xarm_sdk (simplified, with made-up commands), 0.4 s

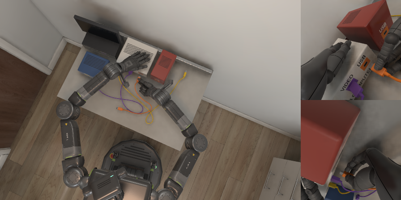R 630 60 46, 43 89 -13, -6 -12 -99, 3, tips 15 38 123, 24 55 125, 6 56 125, -10 42 56, -22 42 51. L 697 103 45, 13 -9 -99, -76 63 -16, 30, tips 55 -104 75, 27 -143 98, 4 -155 100, -18 -144 98, -40 -123 85. Base. Camera 340 -80 1363, 14 4 -99, 24 -97 0
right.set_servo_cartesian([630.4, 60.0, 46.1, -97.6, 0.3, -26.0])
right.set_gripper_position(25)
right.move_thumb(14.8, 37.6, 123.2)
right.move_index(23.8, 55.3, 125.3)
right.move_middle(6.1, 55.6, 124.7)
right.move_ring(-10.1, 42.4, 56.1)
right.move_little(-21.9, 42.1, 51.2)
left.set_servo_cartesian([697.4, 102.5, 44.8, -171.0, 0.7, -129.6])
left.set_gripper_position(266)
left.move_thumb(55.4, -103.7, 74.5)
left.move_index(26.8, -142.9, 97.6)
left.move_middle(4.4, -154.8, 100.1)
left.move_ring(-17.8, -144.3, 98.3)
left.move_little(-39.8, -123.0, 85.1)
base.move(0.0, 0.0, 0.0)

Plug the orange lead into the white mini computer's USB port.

right.set_servo_cartesian([638.5, 59.9, 43.7, -99.0, 0.0, -26.0])
right.set_gripper_position(0)
right.move_thumb(24.5, 86.7, 87.2)
right.move_index(16.8, 25.8, 108.2)
right.move_middle(4.1, 28.7, 106.7)
right.move_ring(-10.4, 42.3, 56.2)
right.move_little(-21.2, 41.3, 51.9)
left.set_servo_cartesian([692.0, 106.4, 22.8, -177.0, 0.2, -129.7])
left.set_gripper_position(136)
left.move_thumb(55.4, -103.3, 75.0)
left.move_index(27.7, -136.6, 103.8)
left.move_middle(3.3, -133.6, 118.6)
left.move_ring(-15.7, -139.0, 103.4)
